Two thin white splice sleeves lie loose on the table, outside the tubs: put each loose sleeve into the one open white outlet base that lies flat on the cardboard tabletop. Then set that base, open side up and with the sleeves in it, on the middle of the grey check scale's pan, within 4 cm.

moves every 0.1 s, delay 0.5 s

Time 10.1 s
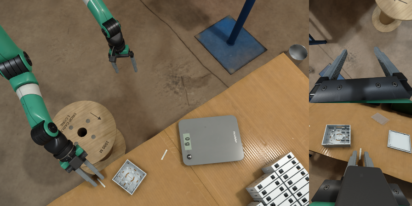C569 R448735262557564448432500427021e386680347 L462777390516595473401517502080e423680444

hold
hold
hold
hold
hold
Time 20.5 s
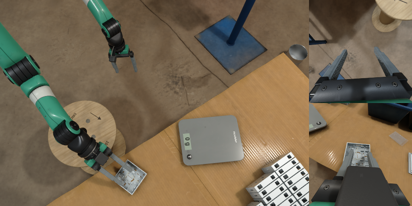C569 R471728263566559453442500418037e395676339 L462777390516595473401517502080e423680444

R499501500500500500496
hold
R500500500500500500496
hold
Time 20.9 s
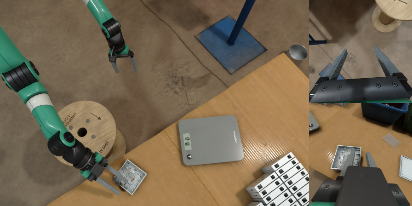C569 R470728257566559453442500418029e396675335 L462777390516595473401517502080e423680444

R500500500500500500496
hold
R500504500500501500497
R500510500
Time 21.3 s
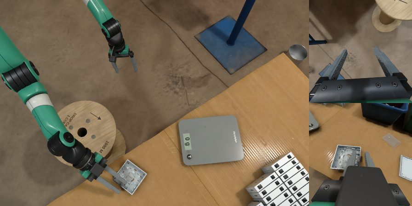C569 R469728257566559453442500418021e396675335 L462777390516595473401517502080e423680444

R500515500
R500514500
R500510499
R500505500
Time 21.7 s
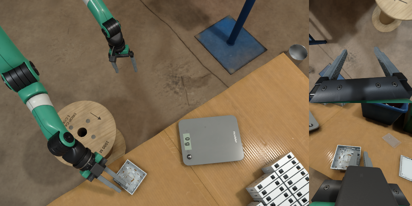C569 R469729257566559453442500419014e396675335 L462777390516595473401517502080e423680444

R500503500
hold
R500501500500500500486
hold
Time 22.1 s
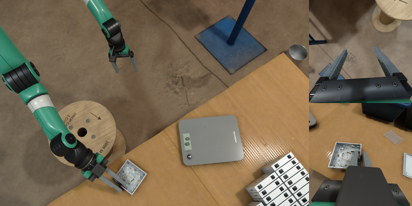C569 R469733257566559453442500419014e397674333 L462777390516595473401517502080e423680444

hold
hold
hold
hold
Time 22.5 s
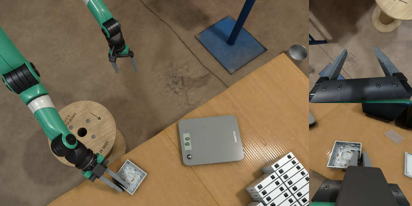C569 R469734257566559453442500419014e397674333 L462777390516595473401517502080e423680444

R501490499
R504481496500502500500
R512475489500506500500
R521476481500510500500
R525481478499511500500
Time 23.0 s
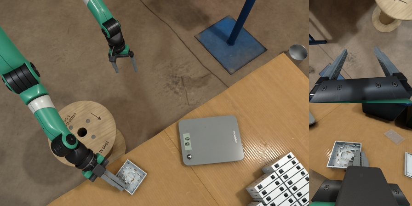C569 R469734257566559453442500419002e397674333 L462777390516595473401517502080e423680444

R522489480500510500500
R513496488
R506499495500503500500
hold
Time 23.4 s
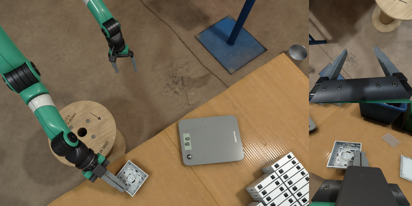C569 R474726253562559448436500423002e399673333 L462777391516595473401517502080e423680444

hold
hold
B501501500
B503505500
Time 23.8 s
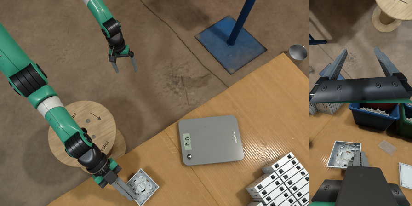C569 R479724249558559444430500428002e406669328 L462777390516595473402517502080e423680444

B509513500
B516523500
B524534500
B530542500
B534549500
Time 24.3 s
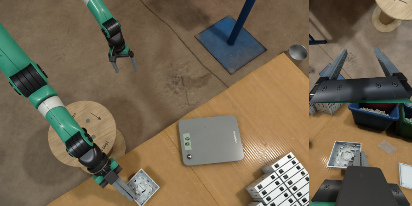C569 R479724249558559443430500428002e406669329 L462777390516595473401517502080e423680444

B537554501
B540557501
B542559501
B542559500
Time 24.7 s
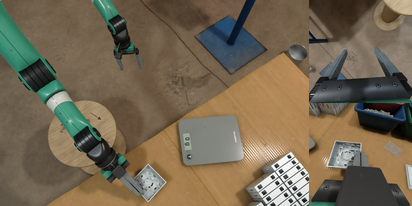C569 R489724256558559444430500428002e418669337 L472777397516595473401517502080e435680453

B540557500
B537553500
B533547501
B528540501
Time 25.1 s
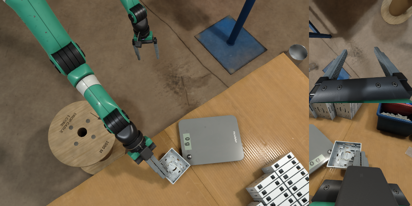C569 R514724273558559444430500428002e441669352 L497777414516595474402517502080e458680468

B522532500
B516523500
B509513500
hold
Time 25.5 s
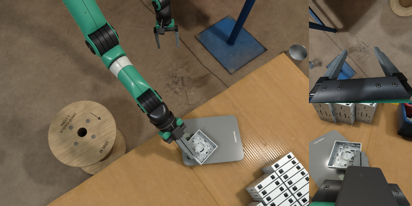C569 R536724288558559444430500428002e463669367 L520777429516595474401517502080e479680482

hold
hold
hold
hold
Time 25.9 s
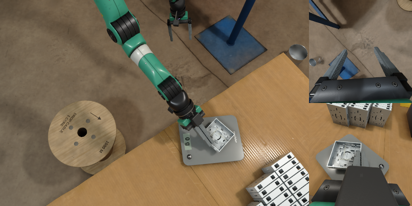C569 R547724295558559444430500428002e473669374 L530777436516595474401517502080e490680489

hold
hold
R496505497
R493509494
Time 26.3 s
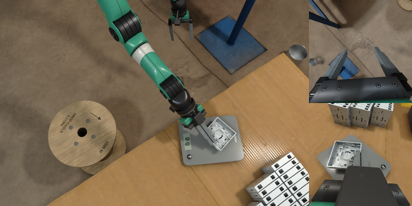C569 R546724294558559444431500428002e473669374 L529777436516595473401517502080e490680489

R492512494
R495511496
R498509499
R500506500
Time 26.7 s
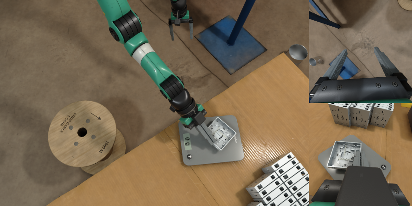C569 R546724294558559444431500428002e473669374 L529777436516595473401517502080e490680489

R500504500
hold
hold
hold
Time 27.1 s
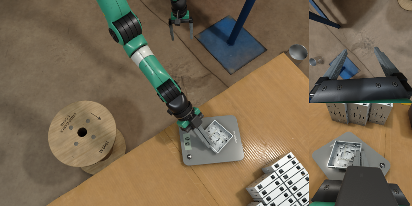C569 R544728293558559444431500428002e473667372 L529777436516595473401517502080e490680489

R500501500500500500512
hold
hold
hold
